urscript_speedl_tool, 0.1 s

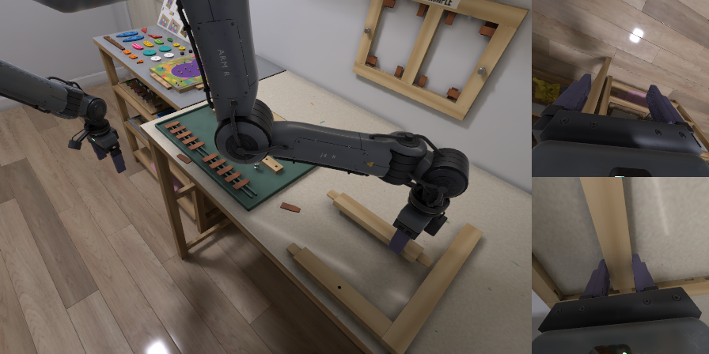R 334 554 386, 0 100 0, 73 0 68, 39. L -480 701 767, 0 100 0, -81 0 58, 94. Base. Camera 1395, 4 69 72, 100 -6 0

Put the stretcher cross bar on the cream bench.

speedl(in_tool([-0.002, -0.002, 0.025, 0.00, 0.00, 0.00]), a=5) # right
rq_move(179) # right
speedl(in_tool([0.000, 0.000, 0.000, 0.00, 0.00, 0.00]), a=5) # left
rq_move(0) # left
set_base([0.000, 0.000, 0.00])
